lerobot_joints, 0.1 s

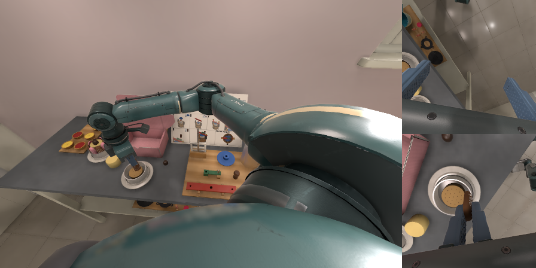R joints 78 23 -85 90 79 -91 -18, 473 -66 154, -1 -1 -100, -100 10 1, 10. L joints 117 63 -82 128 121 -106 71, 300 230 386, 0 0 -100, 0 100 0, 110. Torso joints 469. Base. Head -43 45. Camera 89 -56 580, 52 -49 -70, -69 -73 0
{"right_j1.pos": 78.3, "right_j2.pos": 23.1, "right_j3.pos": -85.4, "right_j4.pos": 90.2, "right_j5.pos": 79.4, "right_j6.pos": -90.6, "right_j7.pos": -17.9, "right_grip.pos": 9, "left_j1.pos": 117.2, "left_j2.pos": 62.6, "left_j3.pos": -81.9, "left_j4.pos": 128.5, "left_j5.pos": 120.6, "left_j6.pos": -106.1, "left_j7.pos": 71.3, "left_grip.pos": 100, "t1.pos": 469.1, "forward.pos": 0.0, "left.pos": 0.0, "turn_left.pos": 0.0, "pan.pos": -43.3, "tilt.pos": 44.7}

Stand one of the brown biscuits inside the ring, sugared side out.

{"right_j1.pos": 78.2, "right_j2.pos": 20.9, "right_j3.pos": -85.3, "right_j4.pos": 87.9, "right_j5.pos": 78.9, "right_j6.pos": -90.2, "right_j7.pos": -18.4, "right_grip.pos": 7, "left_j1.pos": 117.1, "left_j2.pos": 62.6, "left_j3.pos": -81.9, "left_j4.pos": 128.5, "left_j5.pos": 120.7, "left_j6.pos": -106.0, "left_j7.pos": 71.4, "left_grip.pos": 100, "t1.pos": 469.1, "forward.pos": 0.2, "left.pos": 0.1, "turn_left.pos": 0.0, "pan.pos": -43.3, "tilt.pos": 44.7}
